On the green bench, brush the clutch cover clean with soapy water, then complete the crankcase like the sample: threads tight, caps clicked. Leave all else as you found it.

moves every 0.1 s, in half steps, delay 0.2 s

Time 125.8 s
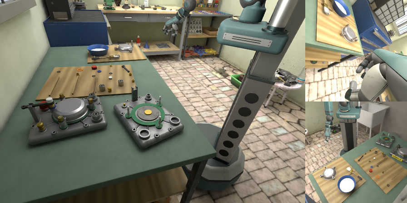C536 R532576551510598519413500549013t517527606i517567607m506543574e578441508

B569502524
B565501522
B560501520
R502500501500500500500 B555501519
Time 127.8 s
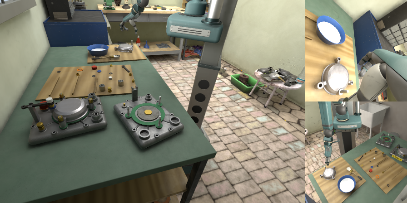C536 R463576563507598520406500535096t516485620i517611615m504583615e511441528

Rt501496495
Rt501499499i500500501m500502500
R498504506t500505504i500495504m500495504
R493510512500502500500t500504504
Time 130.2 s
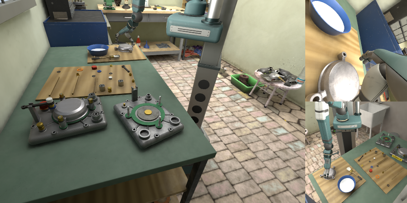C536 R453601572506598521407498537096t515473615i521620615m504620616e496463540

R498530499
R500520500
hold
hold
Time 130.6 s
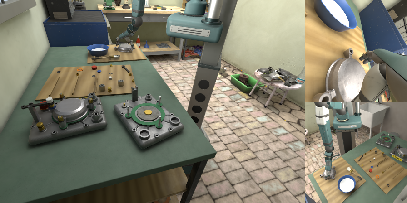C536 R453607572506598521407498536096t515473615i521620615m504620616e493469542

Rt500501501i500499501m500499501
Rt500505503i500495504m500495504
hold
Rt500504502i500494504m500495503
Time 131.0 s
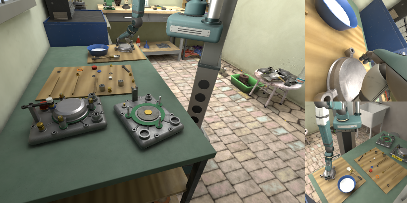C536 R453608572506598521407498537096t515474615i521620616m504620617e493470543

Ri500493504m500494503
Rt500502501i500493504m500495503
Rt500502502i500493504m500495503
Rt500503502i500499501m500496503
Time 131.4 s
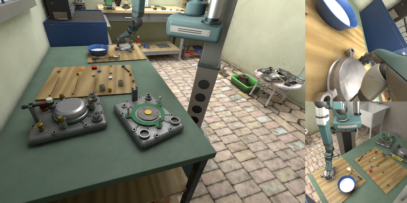C536 R453608572506598521407498537096t515479618i521612621m504613621e493470543

Rm500495502
Rt500507503m500495501
Rt501502500m500499500
Rt501517504i500486504m500494501
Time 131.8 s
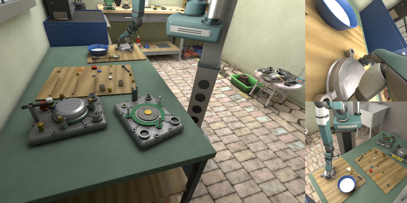C536 R453608572506598521407498537096t515481620i521610622m504608625e493470543

Rt501532505i500476506m500488501
Rt501543505i499469506m500483502
Rt501542504
hold
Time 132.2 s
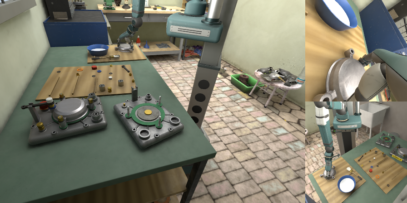C536 R453608572506598521407498537096t515484621i521608623m504607625e493470543

Rt501542503
Rm501484501
hold
hold
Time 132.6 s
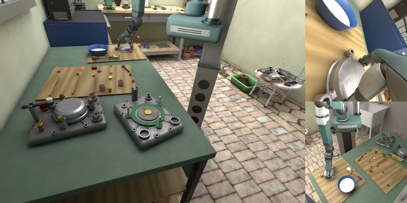C536 R453607572506598521407498536096t514485622i521608624m504607625e493470543

R501500498
R501490498
R499474497
R498454499
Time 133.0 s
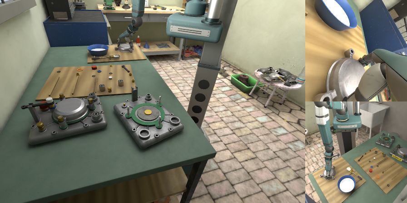C536 R453607572506598521407498536096t515487622i521608623m504608625e493470542

R500448500t501532502i499470503m501479500
R502448501t503533497i500464494m500476497
R500448500t503530490i500471490m500475496
R502458501t503535485i500469488m500471495
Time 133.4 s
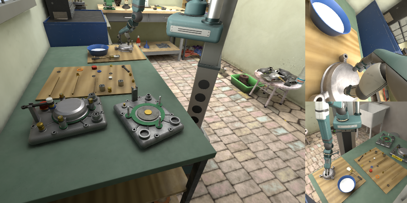C536 R453598572506598521407497536045t515522625i520577628m505587625e496463540

R500476500t499497502i501503503m500498502
Rt498487506i501508505m500500503
Rt499488505i500504503m500500503
Rt499498502i500498501m500496501
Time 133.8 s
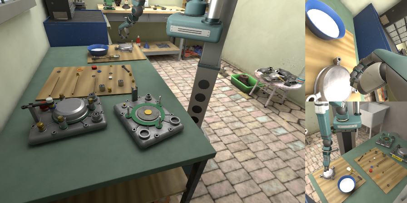C536 R453591572506598521407498536004t516542621i521557623m504564624e500456537

Rt500503501i500496500m500495500
R500504500t500504500i500495500m500495500
R500512500t500505500i500495500m500495500
R500522500t500505500i500495500m500495500
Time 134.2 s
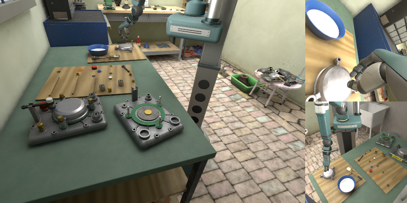C536 R453591572506598521407498536009t515536625i521558625m504561625e500456537

R500528500i500495500m500495500
R500532500t500504500m500495500
R500532500m500495500
R500532500t501515495i499490496m500496498
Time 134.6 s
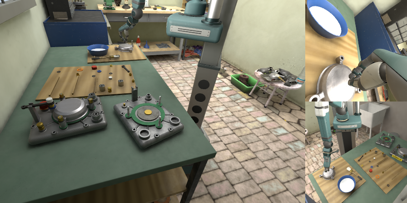C536 R453595572506598521407498536000t515541625i521553626m504555626e498459538

R500532500t503529486i498480490m500492495
R500524500t503521491i498485494m500495497
R503514499t503513495i499492497m500498499
R504496501t503504498i501498499m500501500
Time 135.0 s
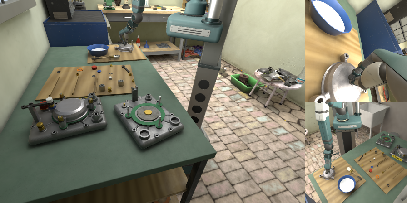C536 R452601572505598521407497537000t513545624i521549625m504551624e495464541

R504468501t502501499i502500500m500502501
R501448503501498498500
R502444501t501502499
R500462500500500500500
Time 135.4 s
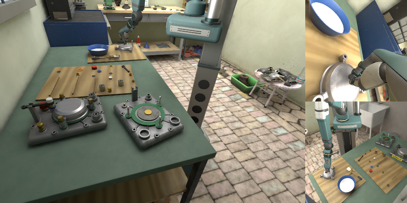C536 R453597572506598521407498536000t513543624i522551626m504552625e496462540

hold
R500496500m500499499
hold
hold
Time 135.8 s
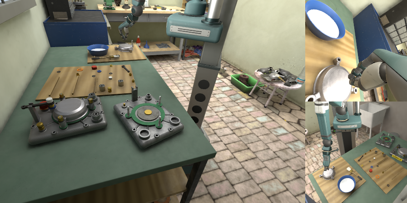C536 R453590572506598521407498536000t513543623i522551626m504553625e500455537

Rt501495501i501506501m500506501
Rt500466503i502534503m499533503
Rt502432491i501562494m500563493
Rt499433485i502571480m501565484
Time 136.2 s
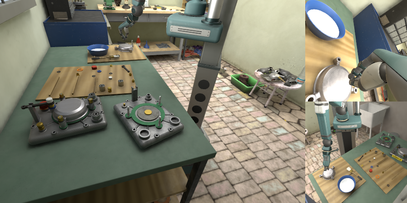C536 R453590572506598521407498536000t514540624i523554626m504556625e500455537

Rt500452481i498549479
Ri497522486
Rt501492493i497505494m500509494
hold
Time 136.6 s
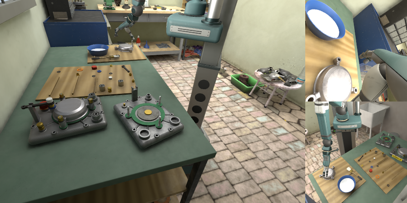C536 R453590572506598521407498536096t514468611i524628611m504624612e500455537

Rt500499498
R501506503497504501500t500505504i500493505m500495504
R500518506493510502500i500494505
R501532509490516505500i500494504m500495504
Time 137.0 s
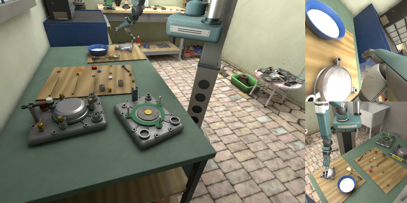C536 R453591572506598521407498536096t515464607i522630607m504630608e500455537

R501540509490518505500t501503503i500495504m500495504
R502540507490514503500m500496504
R501538504t500503502m500496503
R499536502t500503501
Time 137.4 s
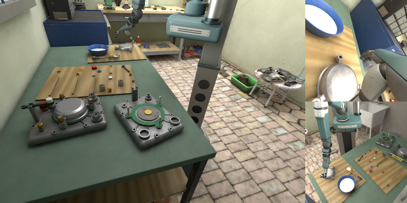C536 R453597573505599514411498546096t515470612i521622614m504623614e498460540

R500534500t500501500i500499500
R500532500t500505503i500494503m500497501
R500528500t500501501i499500500m499500500
R501520498t500505503i500495502m500497501
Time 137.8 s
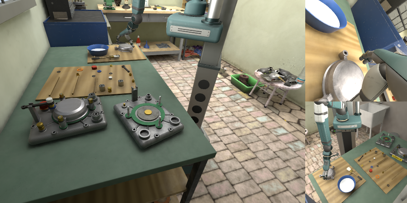C536 R453605573505599512412499548096t515472614i521619615m504620616e495466543

R501510498t500498499i500503499m500501500
R500502500t500498499
hold
hold
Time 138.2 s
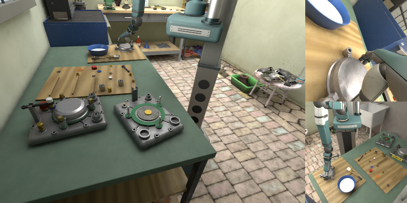C536 R453608573505599512412499547096t515475616i521618616m504619617e494470544

Rt500504503i500494504m500495504
Rt500505503
Ri500494504
Rt500503501i500494503m500494503
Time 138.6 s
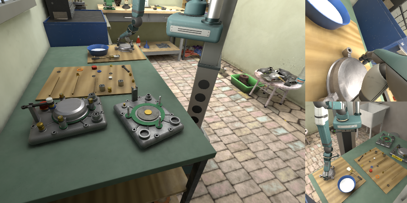C536 R453608573505599512412499547096t515475616i521617618m504618619e494470544

Rt500502501i500494503m500494503
Rt500502501i500495503m500495503
Rt500503502i500501500m500495503
Rt500503502m500495502
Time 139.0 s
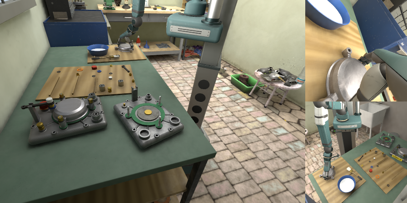C536 R453608573505599512412499547096t515480618i521610622m504611623e494470544

Ri500500499m500499500
Rt500514504i500488504m500495500
Rt500530505i499478506m500489501
Rt501541504i499471506m500483502
